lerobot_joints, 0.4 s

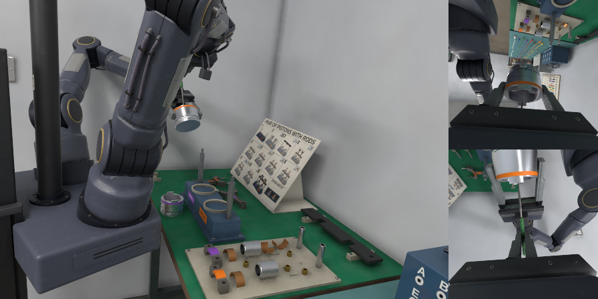R joints -70 -14 -37 115 19 47 -56, 330 -17 444, 21 81 -55, -96 26 1, 7. L joints 37 45 73 118 16 37 93, 316 -66 329, -25 -92 -32, 97 -26 -1, 72. Torso joints 551. Base. Camera -284 -789 484, 71 66 -25, 70 -71 10
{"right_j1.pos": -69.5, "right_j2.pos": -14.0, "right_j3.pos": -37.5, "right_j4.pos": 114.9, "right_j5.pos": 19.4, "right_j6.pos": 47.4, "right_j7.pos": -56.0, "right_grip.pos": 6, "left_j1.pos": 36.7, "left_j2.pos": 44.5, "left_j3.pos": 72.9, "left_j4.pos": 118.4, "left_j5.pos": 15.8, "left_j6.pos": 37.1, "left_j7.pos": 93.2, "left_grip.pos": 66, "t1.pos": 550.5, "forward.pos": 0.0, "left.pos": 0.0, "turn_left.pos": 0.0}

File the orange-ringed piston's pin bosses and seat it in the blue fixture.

{"right_j1.pos": -69.3, "right_j2.pos": -14.3, "right_j3.pos": -37.7, "right_j4.pos": 115.7, "right_j5.pos": 19.4, "right_j6.pos": 47.1, "right_j7.pos": -56.6, "right_grip.pos": 0, "left_j1.pos": 36.7, "left_j2.pos": 44.6, "left_j3.pos": 73.0, "left_j4.pos": 118.3, "left_j5.pos": 15.8, "left_j6.pos": 37.1, "left_j7.pos": 93.1, "left_grip.pos": 57, "t1.pos": 550.7, "forward.pos": 0.0, "left.pos": 0.0, "turn_left.pos": 0.0}
